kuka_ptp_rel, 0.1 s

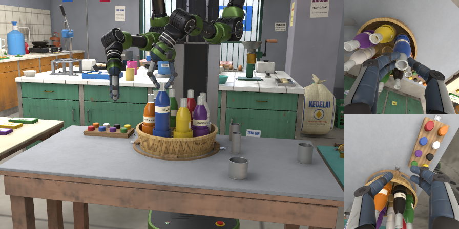R joints 32 -18 112 29 -65 131, 374 -349 951, 0 0 -100, -98 -19 0, 36, tips 0 -27 145, 12 26 147, -12 26 146. L joints -36 21 79 26 -70 139, 512 -149 1021, -1 0 -100, 25 -97 -1, 14, tips 0 19 145, 12 -11 146, -12 -14 146. Torso joints 816. Base. Camera 1805 -100 1210, -97 -1 -23, -1 100 1

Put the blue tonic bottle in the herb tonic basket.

R: GRIP(36.1)
L: PTP_REL {A1 -0.02, A2 -0.07, A3 -2.33, A4 0.51, A5 2.15, A6 -1.19}
L: GRIP(0.0)
